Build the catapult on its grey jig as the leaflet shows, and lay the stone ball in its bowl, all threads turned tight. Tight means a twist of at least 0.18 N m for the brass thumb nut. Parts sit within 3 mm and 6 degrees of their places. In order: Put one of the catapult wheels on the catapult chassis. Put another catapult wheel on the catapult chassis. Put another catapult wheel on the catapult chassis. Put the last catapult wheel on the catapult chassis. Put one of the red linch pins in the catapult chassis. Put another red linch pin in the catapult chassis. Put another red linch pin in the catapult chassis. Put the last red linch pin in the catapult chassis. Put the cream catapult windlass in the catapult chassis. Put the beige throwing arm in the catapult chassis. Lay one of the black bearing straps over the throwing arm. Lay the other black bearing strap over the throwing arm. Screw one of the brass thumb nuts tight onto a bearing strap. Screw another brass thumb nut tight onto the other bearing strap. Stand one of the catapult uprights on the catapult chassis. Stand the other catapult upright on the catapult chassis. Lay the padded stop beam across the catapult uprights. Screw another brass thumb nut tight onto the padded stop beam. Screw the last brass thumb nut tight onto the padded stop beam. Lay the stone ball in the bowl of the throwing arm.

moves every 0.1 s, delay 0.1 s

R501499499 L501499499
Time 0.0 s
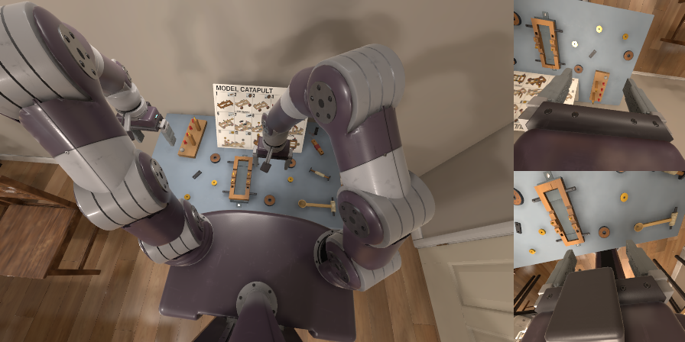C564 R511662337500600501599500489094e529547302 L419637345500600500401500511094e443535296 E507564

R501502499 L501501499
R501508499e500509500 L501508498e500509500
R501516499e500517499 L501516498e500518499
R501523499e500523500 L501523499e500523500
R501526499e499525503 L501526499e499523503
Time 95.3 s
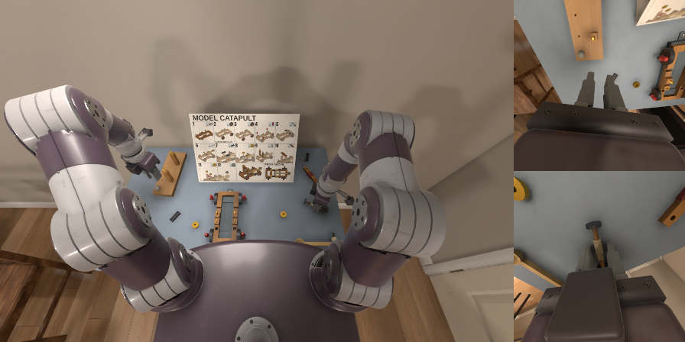C558 R560698337500600500540500592029e556573317 L405662347500600501595500468021e429554305 E500557

R500505499
hold
hold
R500499499500500500471
hold
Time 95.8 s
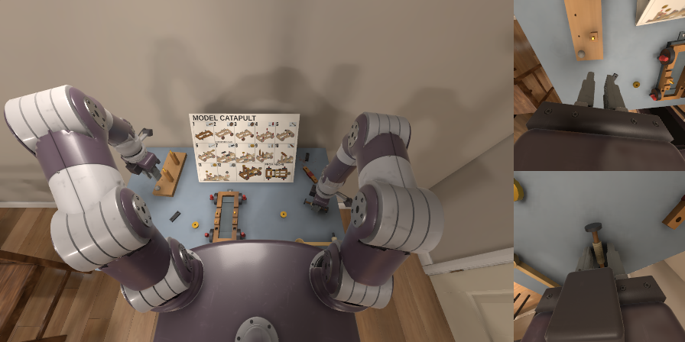C558 R560700337500600500540500592029e557575318 L405662347500600501595500468021e429554305 E500557

hold
hold
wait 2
R501494499
R500488499
R494482499
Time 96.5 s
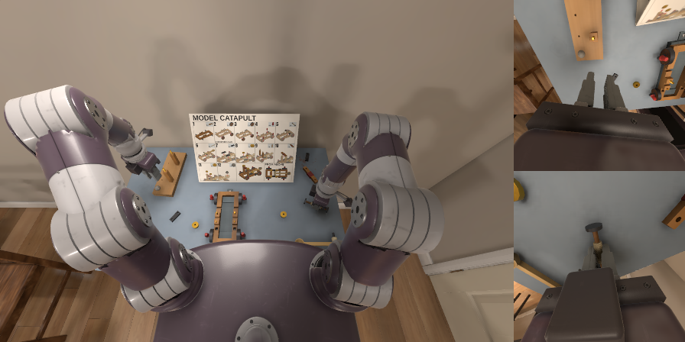C558 R560699337500600500540500592013e557575317 L405662347500600501595500468021e429554305 E500557

R486477498500498500500e487482486 Le500499500
R472472498500495500500
R458471497500493500500
R448473496500492500500
R442478496499492501500
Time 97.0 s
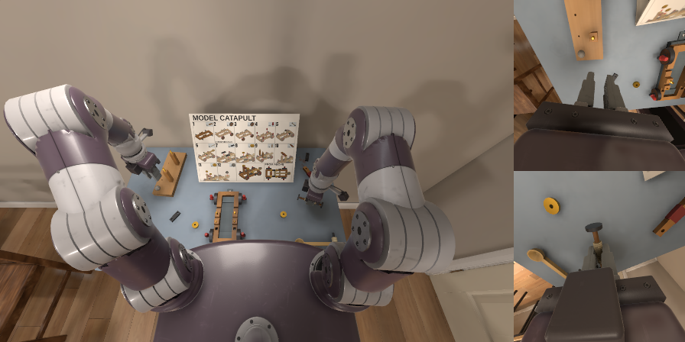C558 R548686336501600501534499594013e547564310 L405662347500600501595500468021e429554305 E500557

R440484496499492502500
R438489496500492502500
R438495495500492501500
R437499495499491501500
R437501496499492502500
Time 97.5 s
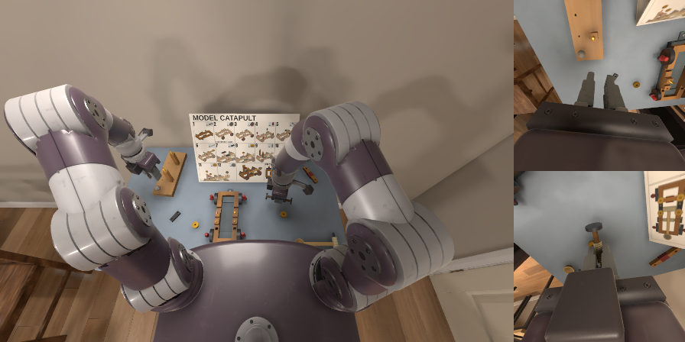C558 R516678334502600501519499598013e528560304 L405662347500600501595500468021e429554305 E500557

R436502496500492502500
R437504496500492502500
R438507495500492502500
R445510495500493502500
R455513496500494501500
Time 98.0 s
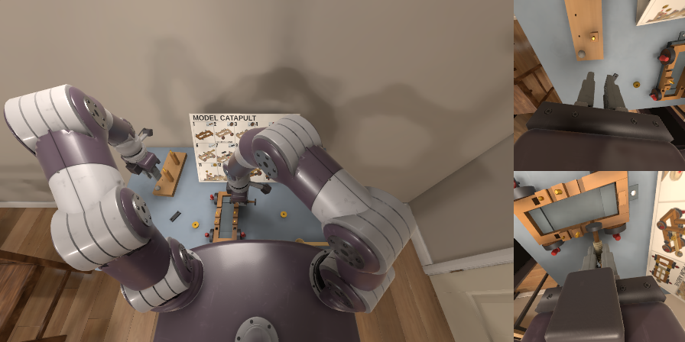C558 R482680332502600501504499600013e509566302 L405662347500600501595500468021e429554305 E500557

R473515498500496501500
R490515499
R499509499
hold
hold
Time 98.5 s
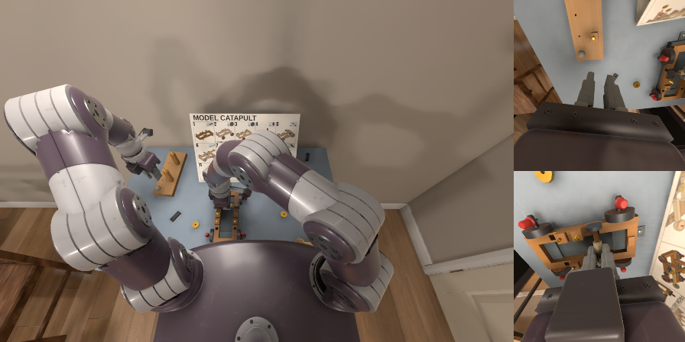C558 R469687331501600500498500600013e501574303 L405662347500600501595500468021e429554305 E500557

hold
R500502500500500501500
R500505500
R501505499
R501504499
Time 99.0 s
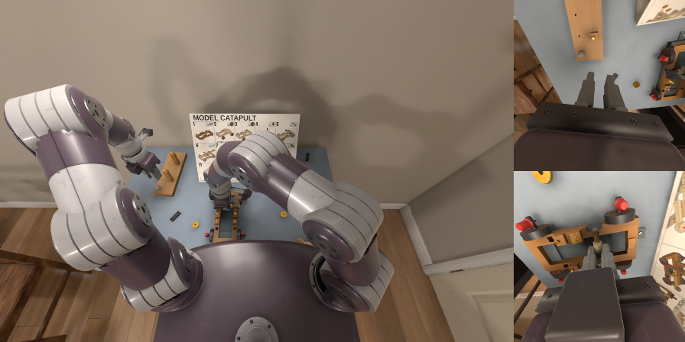C558 R469689331500600500498500600013e500575304 L405662347500600501595500468021e429554305 E500557

R501504499
R501504499
R501506499
R501508499
R501508499
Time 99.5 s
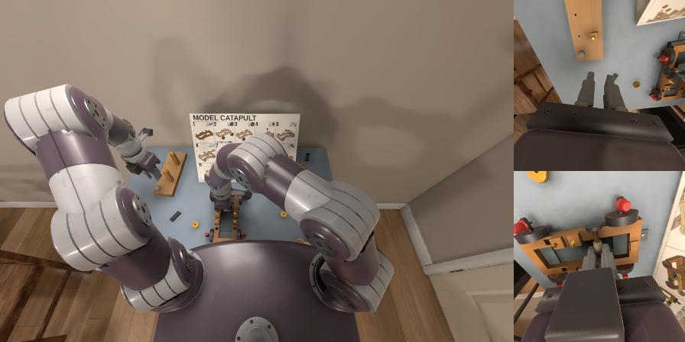C558 R469692331500600500498500600013e500578304 L405662347500600501595500468021e429554305 E500557

R500507499
hold
R501501499
hold
hold
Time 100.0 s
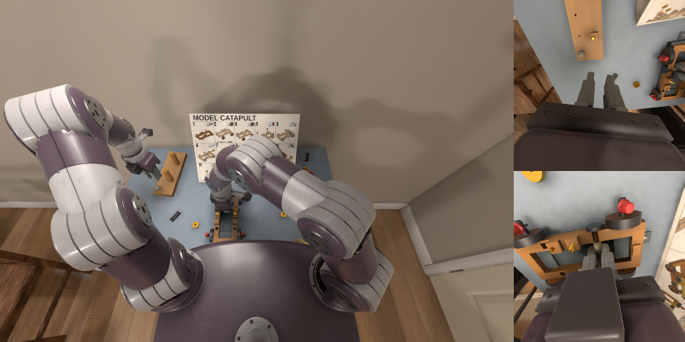C558 R469695331500600501498499600013e499580305 L405662347500600501595500468021e429554305 E500557

hold
R501501499500500500510
hold
hold
hold
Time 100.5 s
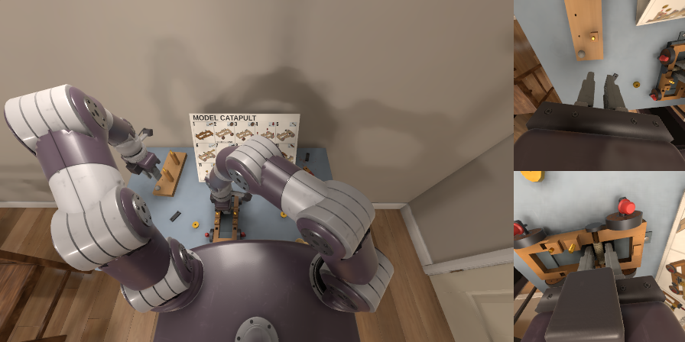C558 R469695331500600500499500600023e499580305 L405662347500600501595500468021e429554305 E500557

hold
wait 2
R501495499
R501490499
R501486499
R501484500500501501505
